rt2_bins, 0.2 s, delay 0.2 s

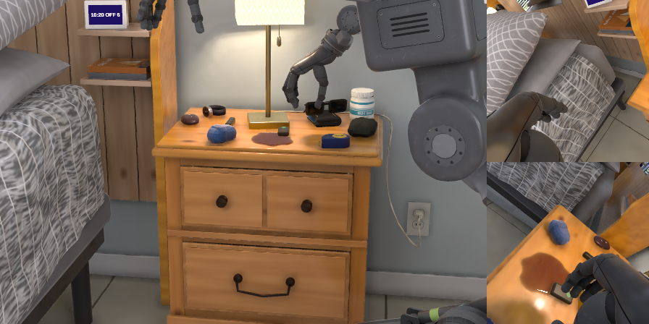R 485 -411 87, -1 0 -100, 92 40 0, 37, tips 15 21 124, 21 73 125, 4 74 125, -12 74 122, -27 76 109. L 599 -58 307, 0 0 -100, -100 0 0, 96, tips 15 12 123, 21 -106 124, 4 -106 125, -13 -107 122, -28 -104 102. Camera -396 1256 549, 51 -80 -31, -84 -54 0

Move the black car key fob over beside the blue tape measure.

0 136 127 122 128 128 132 153 128 128 128 128 128 128 128 128 128 128 128 128 128 128 128 128 128 128 128 128 128 0 128 128 128 128 128 128 128 128 128 128 128 128 128 128 128
